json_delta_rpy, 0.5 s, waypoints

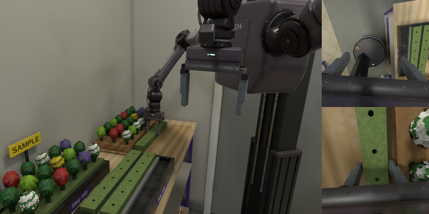R 271 -504 44, 5 6 -100, 83 -57 0, 56. L 332 258 417, 0 0 -100, 72 -70 0, 110. Base. Camera 566 690 546, -26 -93 -28, -96 26 2

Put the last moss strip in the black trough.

{"right": {"position": {"x": 0.2, "y": 0.1, "z": 0.1}, "grip": 0.37}, "left": {"position": {"x": -0.2, "y": 0.6, "z": -0.1}, "rotation": {"roll": 0.1, "pitch": 0.2, "yaw": 0.0}}, "base": {"forward": -0.6, "left": 0.2, "turn_left": 0.0}}
